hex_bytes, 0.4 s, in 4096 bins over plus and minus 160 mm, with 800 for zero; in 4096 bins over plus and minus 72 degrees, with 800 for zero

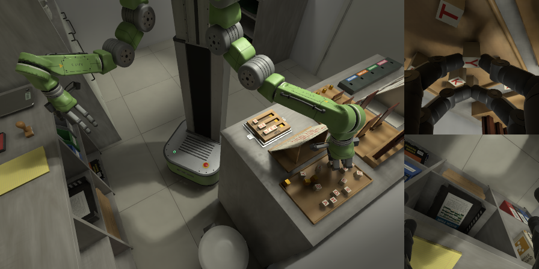R -521 617 540, 0 100 0, 89 0 -45, 126, tips 18 -74 147, 18 74 147, -18 74 147, -18 -74 147. L 473 690 377, 36 93 -3, 8 0 100, 12, tips 18 14 146, 18 -15 146, -18 -6 142, -18 5 143. Base. Camera 736, -3 80 60, 100 4 0

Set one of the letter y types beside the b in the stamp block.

8008008008008008000008008008008008008008008008008008008006C779F5317B086B7E8FFF80084982380079983B80079E831800862832800800800
